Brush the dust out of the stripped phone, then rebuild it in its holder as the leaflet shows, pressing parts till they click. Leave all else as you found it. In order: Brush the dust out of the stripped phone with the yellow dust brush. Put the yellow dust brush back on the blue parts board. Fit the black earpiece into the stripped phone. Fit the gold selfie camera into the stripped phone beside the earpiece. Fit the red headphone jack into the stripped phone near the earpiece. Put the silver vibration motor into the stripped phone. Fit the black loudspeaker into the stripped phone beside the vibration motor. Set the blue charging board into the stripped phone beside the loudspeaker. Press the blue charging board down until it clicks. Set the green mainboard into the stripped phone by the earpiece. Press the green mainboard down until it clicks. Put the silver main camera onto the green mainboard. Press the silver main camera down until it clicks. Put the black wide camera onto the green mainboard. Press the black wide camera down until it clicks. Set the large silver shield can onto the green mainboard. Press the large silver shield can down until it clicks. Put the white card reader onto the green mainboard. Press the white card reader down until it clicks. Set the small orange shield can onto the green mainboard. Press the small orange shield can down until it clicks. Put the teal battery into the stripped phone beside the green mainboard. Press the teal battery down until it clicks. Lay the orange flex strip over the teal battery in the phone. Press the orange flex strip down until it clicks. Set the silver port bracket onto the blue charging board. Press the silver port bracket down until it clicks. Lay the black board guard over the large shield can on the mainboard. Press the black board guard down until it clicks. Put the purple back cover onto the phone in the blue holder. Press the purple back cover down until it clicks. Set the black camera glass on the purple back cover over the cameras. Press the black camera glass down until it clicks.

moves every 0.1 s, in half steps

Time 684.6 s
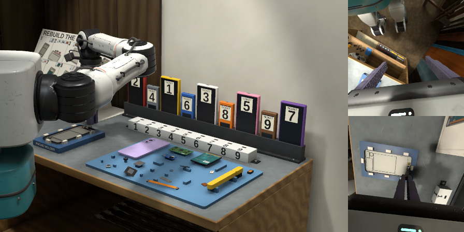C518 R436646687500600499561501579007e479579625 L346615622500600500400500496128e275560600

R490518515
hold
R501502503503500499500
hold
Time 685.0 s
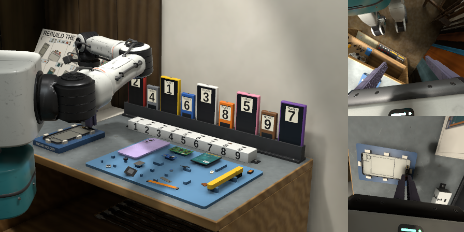C518 R436648688500600500561500579007e477580625 L346615622500600500400500496128e275560600

hold
hold
hold
R501508498
R501516498
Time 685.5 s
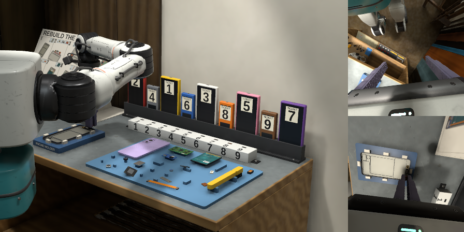C518 R436649688500600500561500579007e477581625 L346615622500600500400500496128e275560600

R500516500
R500510500
hold
R500502500
hold
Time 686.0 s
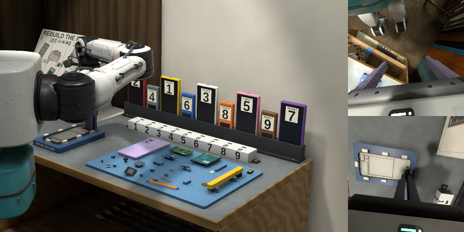C518 R436651688500600500561500579007e478582625 L346615622500600500400500496128e275560600

hold
R500500500500500500504
hold
hold
R500494500
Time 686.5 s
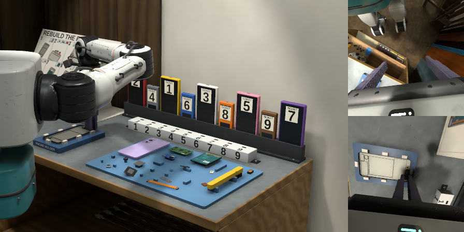C518 R436651688500600500561500579011e478582625 L346615622500600500400500496128e275560600

R499488497
R494490491
R488498485
R492506490
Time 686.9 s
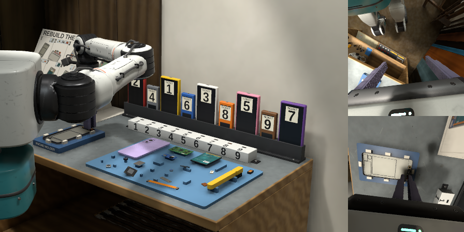C518 R435649687500600500561500579011e478581625 L346615622500600500400500496128e275560600

R498510496
R500510500
R500506500
hold
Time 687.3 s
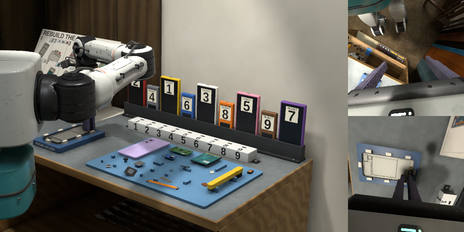C518 R435651686500600500561500579011e479582625 L346615622500600500400500496128e275560600

hold
R503482495499500502505
R513464487
R537466464500496500500
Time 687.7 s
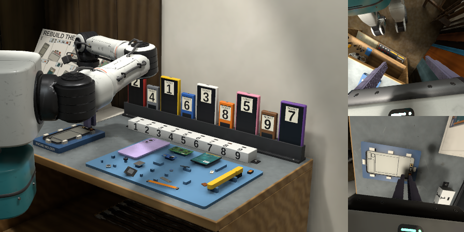C518 R437646684499600500561500579011e481580624 L346615622500600500400500496128e275560600

R560480439500492500500
R573492426500492500500
R578498422498492499500e587494434
R579500420498492499500
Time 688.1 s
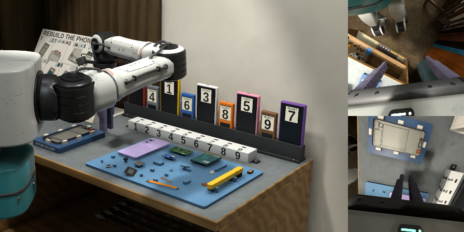C518 R453644667500600501556499583016e499578612 L346615622500600500400500496128e275560600

R579500420497492501500
R578500422497492501500
R578500422498492499500
R579500420498492499500
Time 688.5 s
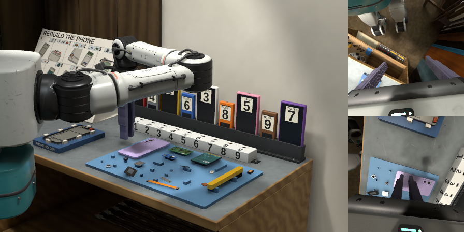C518 R470644650500600501550499586016e515580593 L346615622500600500400500496128e275560600

R579500420497492501500
R577500421497492501500
R577500421498492499500
R579500420498492499500
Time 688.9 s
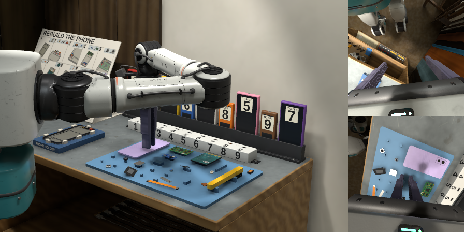C518 R487644632500600501545499589016e524583570 L346615622500600500400500496128e275560600

R578500422498492499500
R571502429498494499500
R559502441498494499500
R541506458e495514449
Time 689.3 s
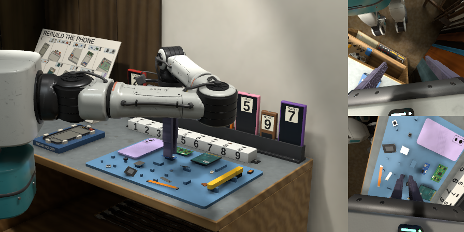C518 R502645618500600501540499592016e526587548 L346615622500600500400500496128e275560600

R523508475498498499500
R511506490
hold
hold
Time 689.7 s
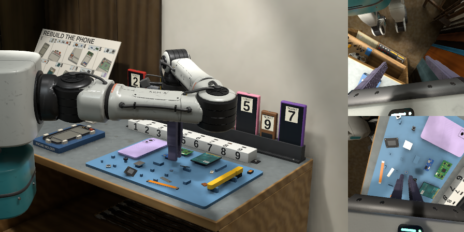C518 R504646615500600500540500592016e525588544 L346615622500600500400500496128e275560600

hold
R494520501
R491540504
R492540505
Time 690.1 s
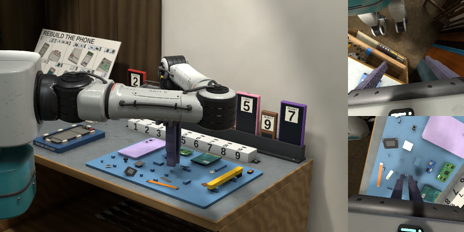C518 R503651616500600500540500592016e526588545 L346615622500600500400500496128e275560600

R496528502
R500520500
R501514498
R500506500
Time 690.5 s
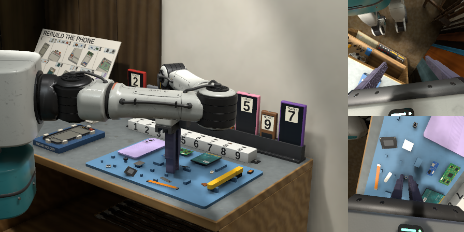C518 R502655616500600500540500592016e526587545 L346615622500600500400500496128e275560600

hold
hold
R500500500500500500497
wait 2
R500500500500500500496
hold
R500500500500500500497
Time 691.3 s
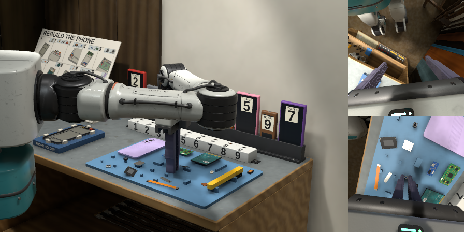C518 R502655616500600500540500592012e526587545 L346615622500600500400500496128e275560600

hold
R500500500500500500497
hold
hold
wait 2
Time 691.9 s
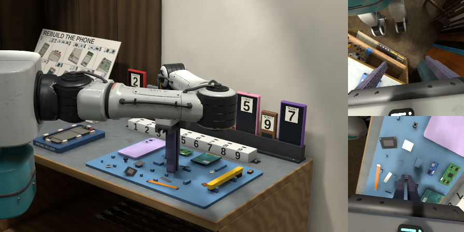C518 R502655616500600500540500592009e526587545 L346615622500600500400500496128e275560600

R500484500
R496466502
R475456513500502500500
R452456526
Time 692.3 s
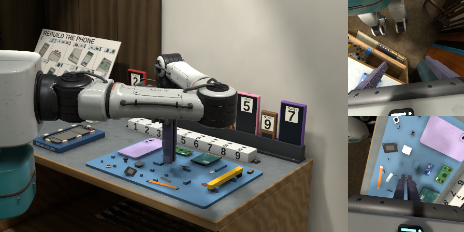C518 R499648618500600500541500591009e526587547 L346615622500600500400500496128e275560600

R430468539500504500500
R415484548499508502500
R410494552499508502500
R408498551500506500500e481480597
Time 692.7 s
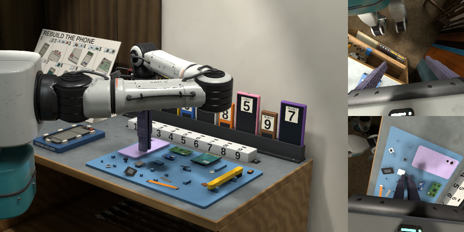C518 R480644629500600499545500589009e525584566 L346615622500600500400500496128e275560600

R408500551500506500500
R410500552502508501500
R408502551502508501500
R408500551502506501500
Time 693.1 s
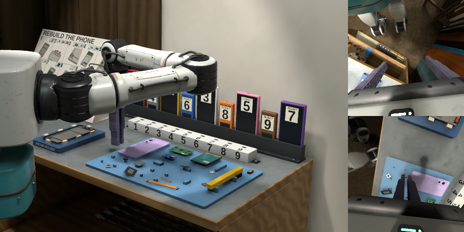C518 R460645640501600500550500587009e518580589 L346615622500600500400500496128e275560600

R408500551502506501500
R408500551502506501500e438484582
R408500551502506501500
R408498551502508501500
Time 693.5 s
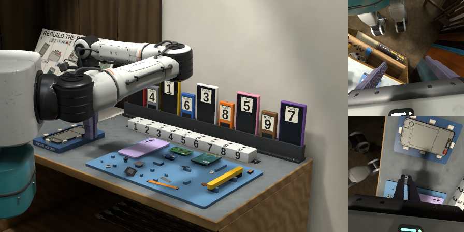C518 R439645651501600500554500584009e503577608 L346615622500600500400500496128e275560600

R408500551501508503500
R410500552502506501500
R410500552502506501500
R411502550502506501500
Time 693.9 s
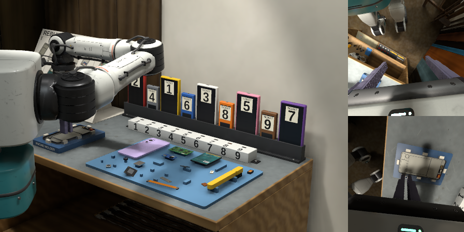C518 R419645663500600499559501581009e485577622 L346615622500600500400500496128e275560600

R422508545502506501500
R439512537502504501500
R464516522
R486520510503502499500
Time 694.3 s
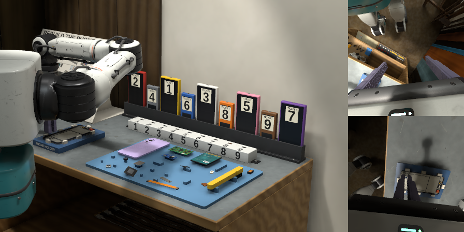C518 R407648669500600499561501579009e470579628 L346615622500600500400500496128e275560600

R498514503
R500504500502500501500
hold
hold
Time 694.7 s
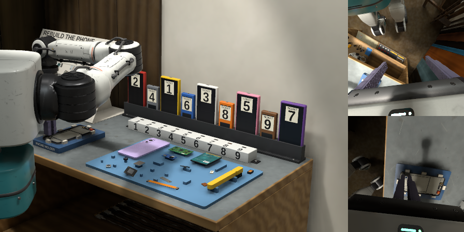C518 R407649669500600500561500579009e470579628 L346615622500600500400500496128e275560600

R501508503
R501514503
R500514500
R500510500
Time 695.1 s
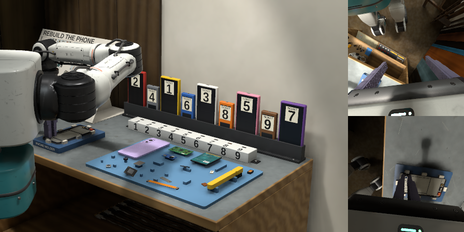C518 R407651669500600500561500579009e470580628 L346615622500600500400500496128e275560600

hold
R500502500
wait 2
R500500500500500500504
hold
R500496500
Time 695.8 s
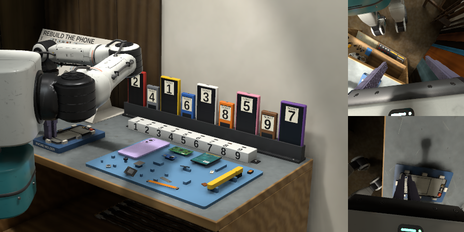C518 R407652669500600500561500579009e470581628 L346615622500600500400500496128e275560600

R500488500
R504486505
R509492515
R508502517
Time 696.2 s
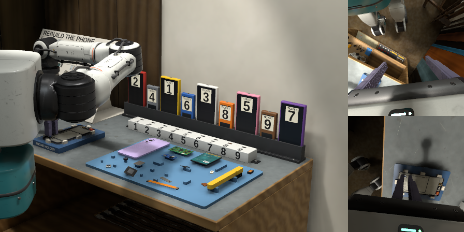C518 R408650671500600500561500579013e470580628 L346615622500600500400500496128e275560600

R504508509
R501510503
R500508500
R500506500
